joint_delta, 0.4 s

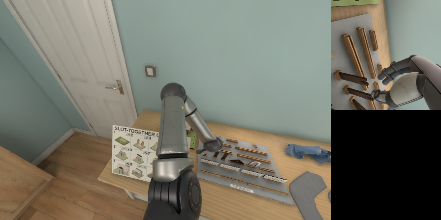R joints -36 120 85 127 -10 44 9, -141 -508 119, -55 0 -83, 0 -100 0, 19, tips 13 24 105, 20 55 106, 5 55 105, -8 34 55. Torso joints 830. Base. Head -75 40. Camera 72 -85 712, 20 -74 -64, -96 -27 0

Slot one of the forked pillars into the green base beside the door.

R497491512495519502484499t500500500i500500500m500499500r499500500 B500500500 E501500
